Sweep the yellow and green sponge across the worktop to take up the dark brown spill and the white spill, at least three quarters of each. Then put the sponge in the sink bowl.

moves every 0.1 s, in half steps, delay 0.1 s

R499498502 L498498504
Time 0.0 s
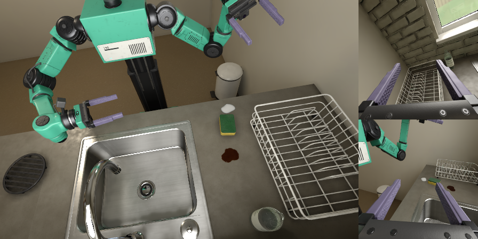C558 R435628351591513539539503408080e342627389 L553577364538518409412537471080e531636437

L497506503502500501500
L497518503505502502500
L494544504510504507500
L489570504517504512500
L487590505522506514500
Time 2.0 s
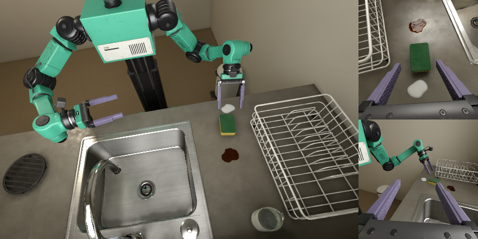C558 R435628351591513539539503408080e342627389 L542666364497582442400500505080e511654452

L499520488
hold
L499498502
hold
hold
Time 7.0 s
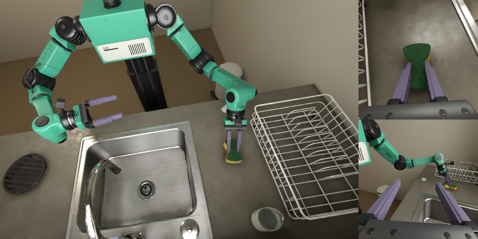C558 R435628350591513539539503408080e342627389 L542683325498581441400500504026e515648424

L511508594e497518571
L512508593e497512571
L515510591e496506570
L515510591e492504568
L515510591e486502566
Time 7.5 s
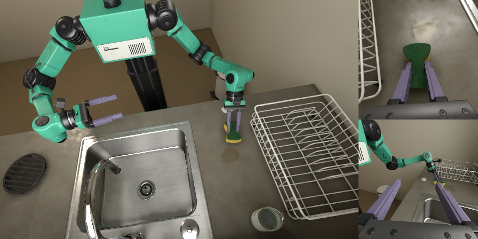C558 R435628351591513539539503408080e342627389 L545683348498581441400500504026e515652444

L514510593e483502564
L511508594e479500563
L508508593
L506510592
L504510587
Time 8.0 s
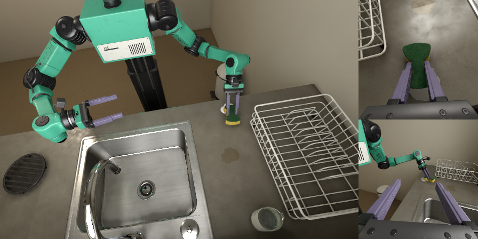C558 R435628351591513539539503408080e342627389 L548683371498581441400500504026e509652462

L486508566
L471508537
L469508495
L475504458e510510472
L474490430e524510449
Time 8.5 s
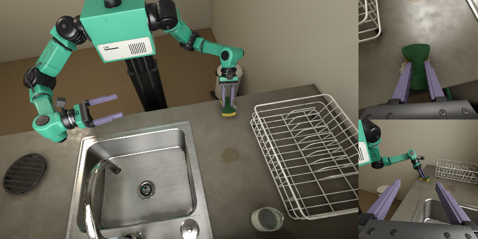C558 R435628351591513539539503408080e342627389 L544683379498582442400501504026e503651471

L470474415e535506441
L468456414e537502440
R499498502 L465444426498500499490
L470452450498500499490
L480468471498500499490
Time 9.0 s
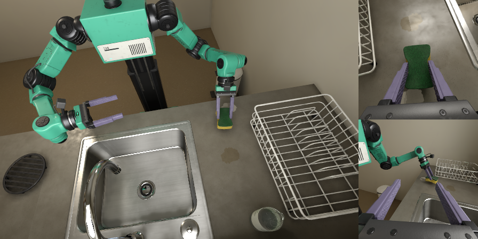C558 R435628350591513539539503408080e342627389 L536674358498582443400500504046e512653456

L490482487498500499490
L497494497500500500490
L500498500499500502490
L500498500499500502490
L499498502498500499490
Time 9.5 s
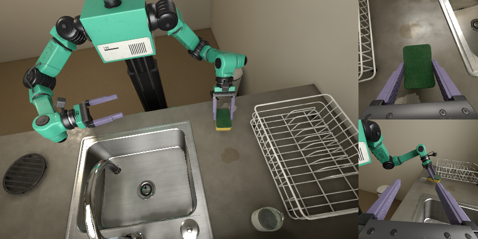C558 R435628351591513539539503408080e342627389 L534671356498582443400500504061e514652452

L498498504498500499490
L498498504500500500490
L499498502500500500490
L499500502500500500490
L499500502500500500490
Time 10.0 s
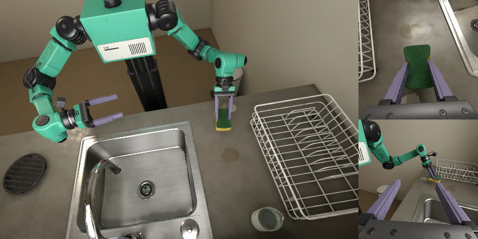C558 R435628351591513539539503408080e342627389 L534671356498582442400500504043e514652452

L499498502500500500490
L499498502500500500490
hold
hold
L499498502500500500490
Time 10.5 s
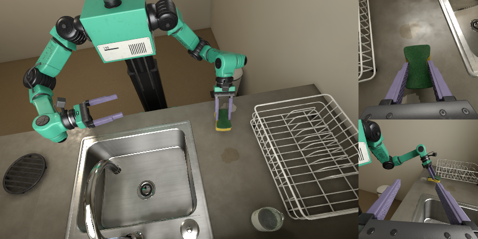C558 R435628351591513539539503408080e342627389 L534672356498582443400500504036e514652452

L499498502500500500490
L499498502500500500490
L499498502500500500490
L499498502500500500492
hold
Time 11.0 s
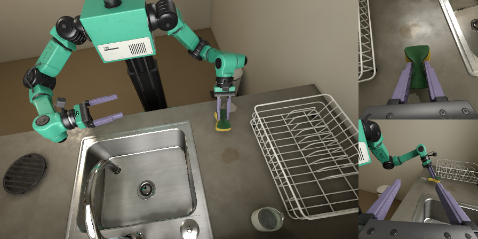C558 R435628351591513539539503408080e342627389 L534672356498582443400500504024e514652452

hold
L494498499
hold
hold
hold
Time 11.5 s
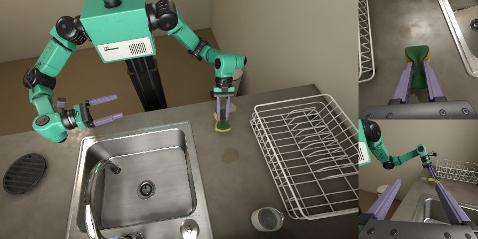C558 R435628351591513539539503408080e342627389 L534672355498582443400500504024e514652452

L488498497
L474496489500502500500
L451496477
L432494466503504499500
L416492457503506499500e496506455
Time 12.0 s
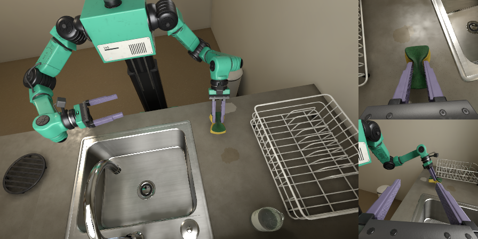C558 R435628351591513539539503408080e342627389 L526671351497582443400500505024e514652450

L410492452502506501500e491508446
L405492452502506501500e486506442
L405492452502506501500e483504438
L405492452502506501500e476504435
L405492452500506500500e483496434
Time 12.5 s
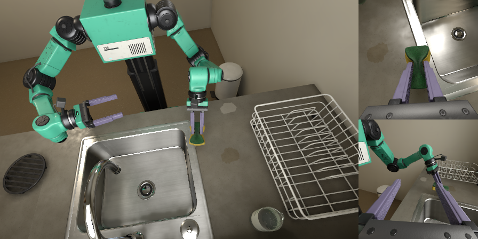C558 R435628351591513539539503408080e342627389 L502670338495584446400500510024e512653436

L405494452500506500500e499482432
L408500451502506501500e499476432
L412512453502506501500e491476435
L416528452502506501500e484480443
L428550455e488480453
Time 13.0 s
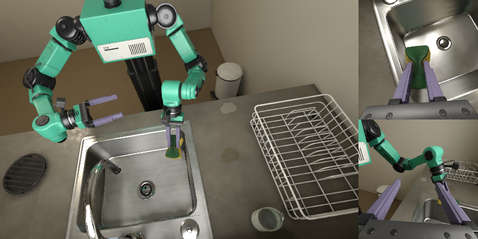C558 R435628351591513539539503408080e342627389 L478672324493585449401501515024e509649418

L441570459499504502500e484486467
L464586467e485494480
L478596475e485500489
L491602481
L496604483
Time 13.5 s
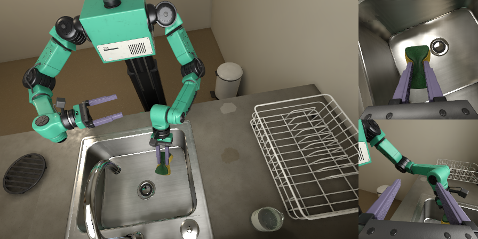C558 R435628351591513539539503408080e342626389 L466693314492586449401500517024e505646410

L497604486
L497602486500500500500e472498479
L500590489
L501574492
L499554497
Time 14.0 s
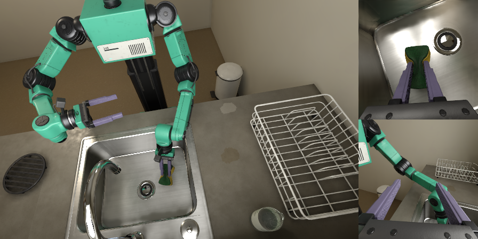C558 R435628351591513539539503408080e342627389 L466719310492586450401500517024e497647406

L500534500
L503516503
hold
hold
hold
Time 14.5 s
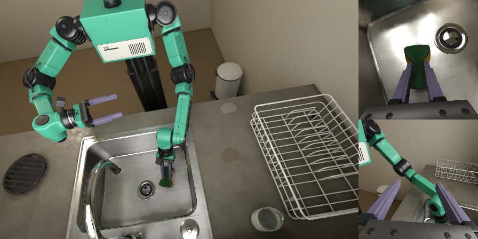C558 R435628351591513539539503408080e342627389 L465724309491586449401500517024e493647404

L502498501500500500500
L501498503
hold
hold
hold
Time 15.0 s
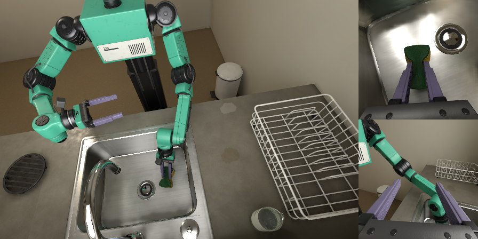C558 R435628351591513539539503408080e342627389 L465724309491586449401500517024e493647404

L501498503500500500500
hold
L501500503
hold
L501500503500500500540
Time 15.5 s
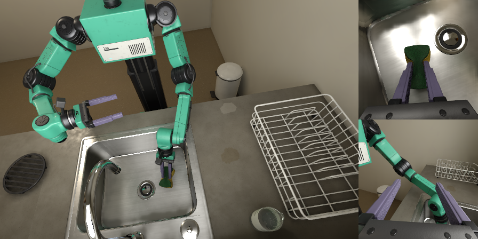C558 R435628351591513539539503408080e342627389 L465724309491585449402500517024e494647404

L501500503500500500540
L501500503500500500540
L499500502500500500539
hold
L501496503
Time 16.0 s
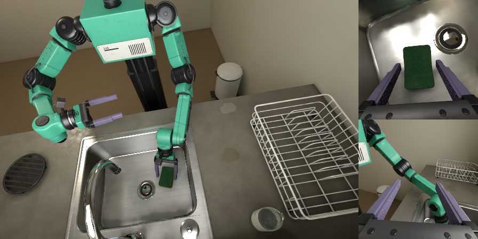C558 R435628351591513539539503408080e342627389 L465724309491586449402501517080e493647404

L503494503
L503488508
L503478512e523494503
L505450519e542492509
L507420525502498501500e550494520
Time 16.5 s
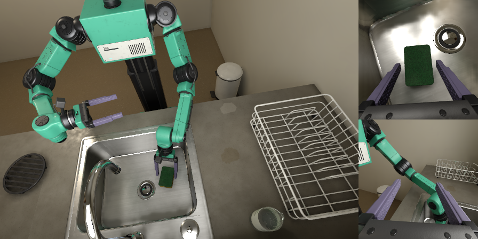C558 R435628351591513539539503408080e342627389 L466721310492586449402501517080e496647405

L507402534e553494523
L506396537
L507396540
L508398543
L509404545
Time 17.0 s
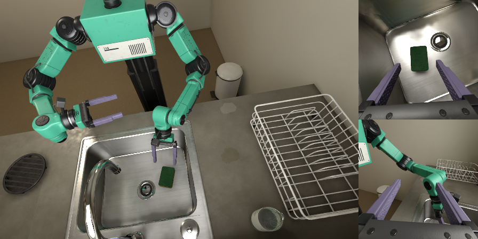C558 R435628351591513539539503408080e342627389 L467695319492586449401500516080e510645411

L508412543
L506434531
L504458521
L502480510
hold
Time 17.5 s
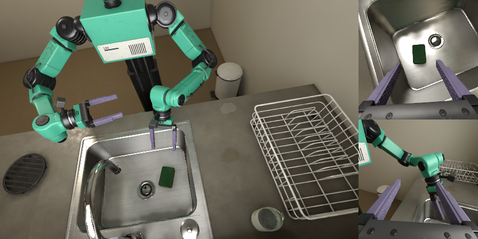C558 R435628351591513539539503408080e342627389 L469678328492586449401500517080e518640414

L499498502
hold
hold
hold
hold
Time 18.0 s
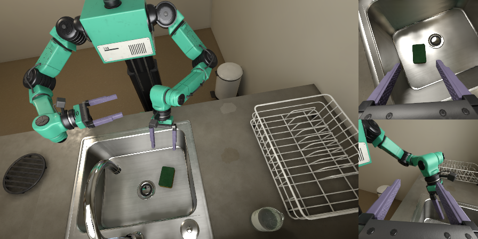C558 R435628351591513539539503408080e342627389 L469678328492586450401500517080e518640414

hold
hold
hold
hold
hold
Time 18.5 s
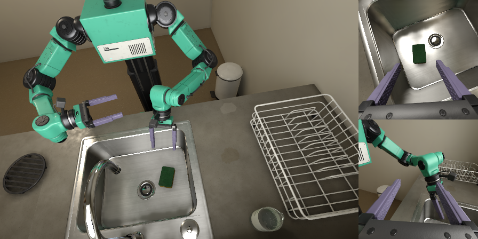C558 R435628351591513539539503408080e342627389 L469678328492586450401500517080e518640414

hold
hold
hold
hold
hold
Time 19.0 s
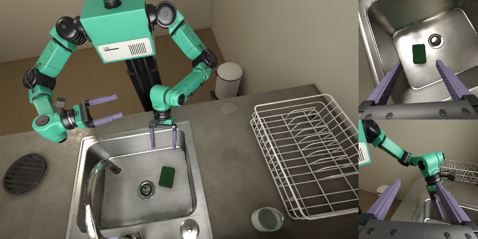C558 R435628351591513539539503408080e342627389 L469678328492586450401500517080e518640414

done
